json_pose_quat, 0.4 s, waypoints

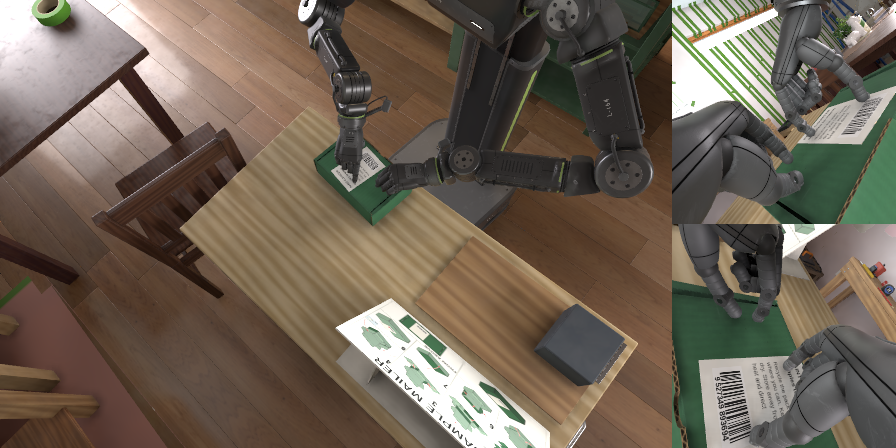R 445 12 76, 2 1 -100, 77 64 3, 40, tips 12 3 105, 12 76 105, 6 37 62, -8 34 55, -18 33 50. L 434 97 80, 45 -36 -82, -64 51 -57, 2, tips 13 -30 104, 13 -53 106, 6 -36 62, -8 -34 56, -18 -33 50. Base. Camera 774 475 1071, -18 -35 -92, -75 65 -11
{"right": {"position": [0.445, 0.012, 0.076], "rotation": [0.007, 0.423, 0.906, 0.011], "gripper": 0.040, "thumb": [0.012, 0.003, 0.105], "index": [0.012, 0.076, 0.105], "middle": [0.006, 0.037, 0.062], "ring": [-0.008, 0.034, 0.055], "little": [-0.018, 0.033, 0.050]}, "left": {"position": [0.434, 0.097, 0.080], "rotation": [0.131, -0.417, 0.858, -0.271], "gripper": 0.002, "thumb": [0.013, -0.030, 0.104], "index": [0.013, -0.053, 0.106], "middle": [0.006, -0.036, 0.062], "ring": [-0.008, -0.034, 0.056], "little": [-0.018, -0.033, 0.050]}, "base": [0.000, 0.000, 0.000]}

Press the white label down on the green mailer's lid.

{"right": {"position": [0.442, 0.004, 0.074], "rotation": [0.007, 0.389, 0.921, 0.012], "gripper": 0.014, "thumb": [0.014, 0.020, 0.104], "index": [0.014, 0.058, 0.105], "middle": [0.006, 0.037, 0.059], "ring": [-0.008, 0.034, 0.052], "little": [-0.017, 0.033, 0.047]}, "left": {"position": [0.435, 0.097, 0.077], "rotation": [0.130, -0.417, 0.858, -0.271], "gripper": 0.013, "thumb": [0.012, -0.019, 0.106], "ring": [-0.008, -0.033, 0.056]}, "base": [0.000, -0.001, 0.000]}
